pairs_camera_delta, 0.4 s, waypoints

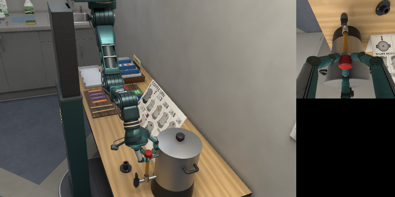R -1 223 1006, 37 71 60, 18 -69 70, 31, tips 0 -23 152, 20 12 152, -21 12 153. Base. Camera 1734, 6 -85 -52

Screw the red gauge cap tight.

position x=+1 y=-2 z=+2 rotation rx=-3.7 ry=+45.6 rz=+28.2 grip=+6 thumb thumb_x=+0 thumb_y=-6 thumb_z=+0 index index_x=+5 index_y=+3 index_z=+0 middle middle_x=-3 middle_y=+2 middle_z=-1 | base forward=+0 left=+0 turn_left=+0.0
